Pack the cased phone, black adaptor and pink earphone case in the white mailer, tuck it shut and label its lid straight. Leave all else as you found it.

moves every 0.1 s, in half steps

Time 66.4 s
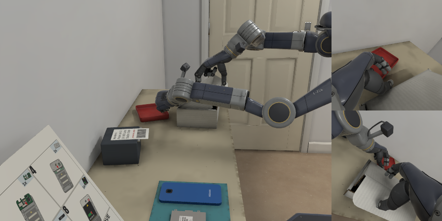C522 R533588530489599503403489522072t514502624i524589625m507589625r490540566l479539559e591556595 L496608539530564571592500460022t515470624i524433625m506433625r490460566l478461559e575589462

R486524503503502514500 Lt501506501
R480522506501502510500t502509500 Lt501507501
R480520506501500507500t502510500 Lt501508501
R487512504
Rt503509501 Lt501508501
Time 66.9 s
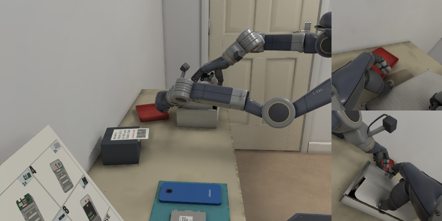C522 R530593531484599504404483522070t514505624i524589625m507589625r490540566l479539559e592559596 L496608539531564571592500460024t515471624i524433625m506433625r490460566l478461559e575589462

Lt501508501
Lt501509501
hold
Rt502506500 Lt501509501
hold
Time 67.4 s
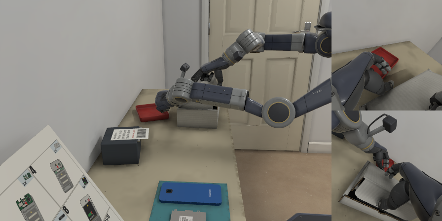C522 R530593531483599504404483522069t515505624i524589625m507589625r490540566l479539559e592559596 L496608539531564571592500460025t515473624i524433625m506433625r490460566l478461559e575589462

R499502501 Lt501509501
R501512499501500507500t502506501
R504522499503498514500t502505501
R508526500504498516500
R510526499503498511500
